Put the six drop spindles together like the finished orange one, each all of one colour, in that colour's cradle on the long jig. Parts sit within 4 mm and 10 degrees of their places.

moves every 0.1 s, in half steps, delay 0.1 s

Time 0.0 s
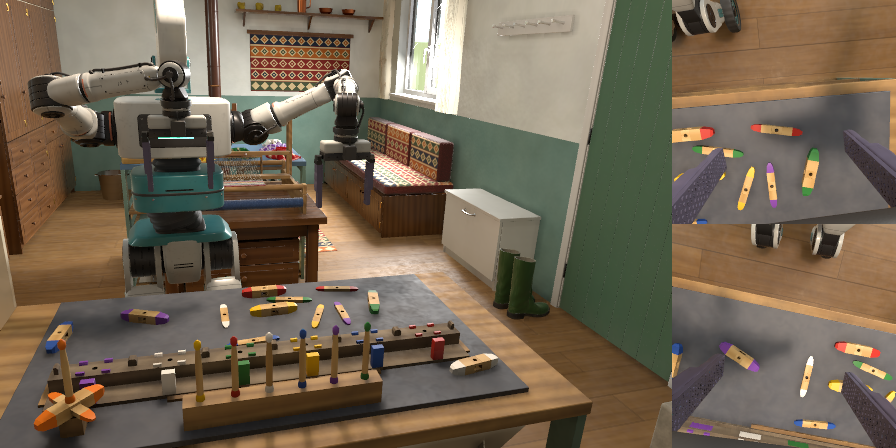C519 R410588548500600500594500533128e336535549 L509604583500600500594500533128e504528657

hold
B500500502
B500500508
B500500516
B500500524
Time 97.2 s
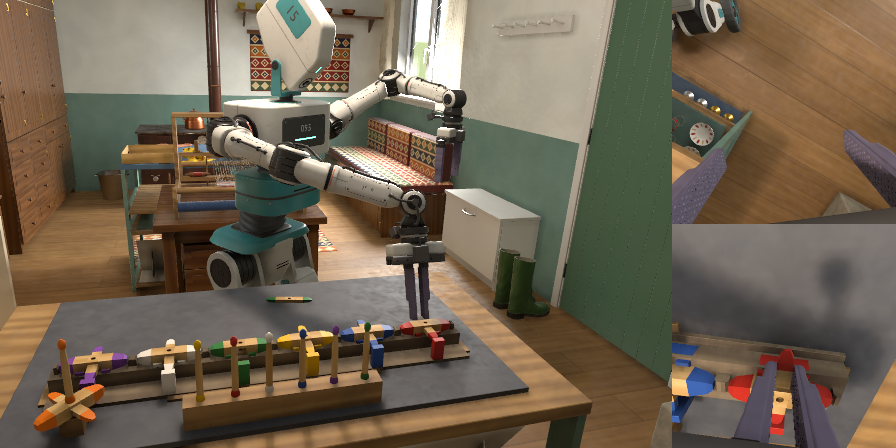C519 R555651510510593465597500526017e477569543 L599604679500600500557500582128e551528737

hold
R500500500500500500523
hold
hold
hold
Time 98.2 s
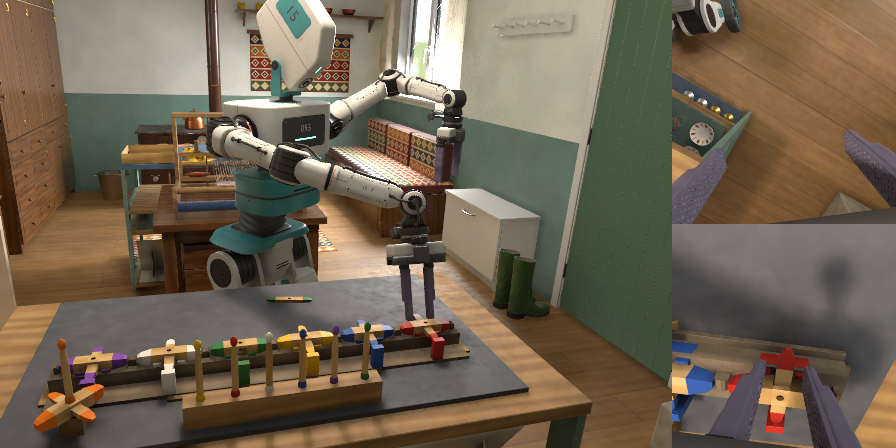C519 R555650510510593465597500526040e477569543 L599604679500600500557500582128e551528737

R483462514502492501500
R466462521503486503500
R439478532506472502500e426466446 Le500500500
R413496542509460505500e399472439
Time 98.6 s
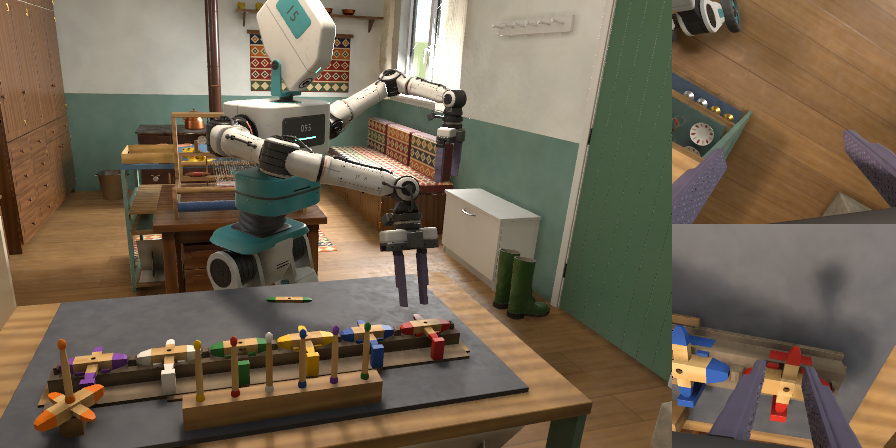C519 R550642514512594467594500534040e471564538 L599604679500600500557500582128e551528737

R394508549510452506500e384488442
R387510554512448507500e382492454
R385510553511446509500e389492467
R385510553509446511500
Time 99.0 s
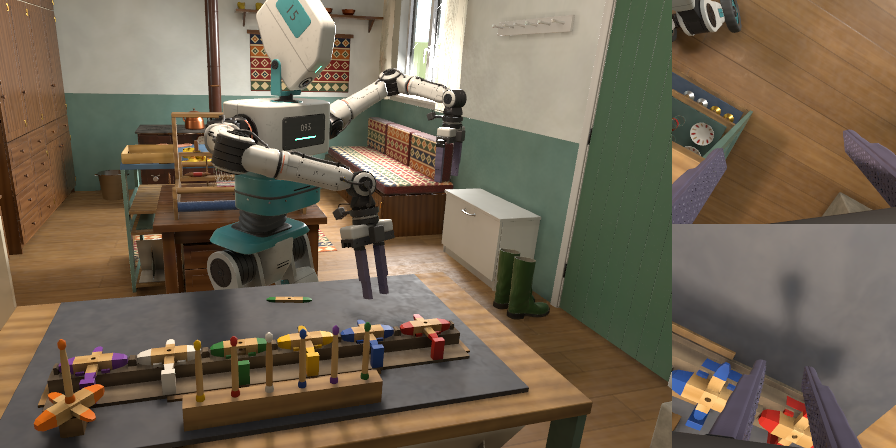C519 R524644526518596481572500569040e441559524 L599604679500600500557500582128e551528737

R386508556509446511500
R384510554508446512500
R385510553505446512500e408502501
R387510554505446512500e415500508
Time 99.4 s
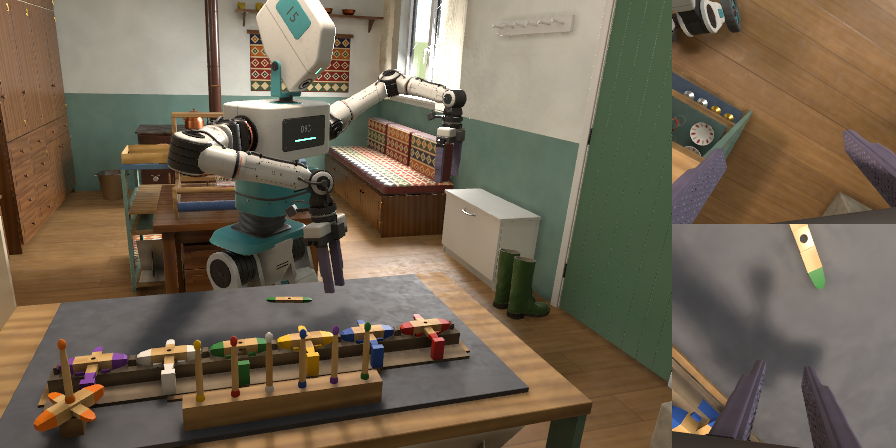C519 R499645538517598493538500592040e418560523 L599604679500600500557500582128e551528737

R387510554504446514500
R390512551504448514500
R407518542503456513500
R429526532501466508500
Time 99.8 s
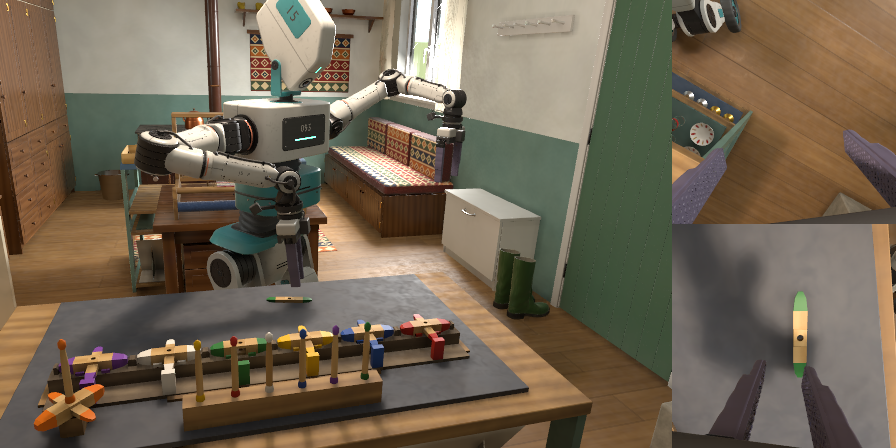C519 R479647548511599499505500600040e404561525 L599604679500600500557500582128e551528737

R458532519501480506500
R482532509
R496520502500498503500
hold
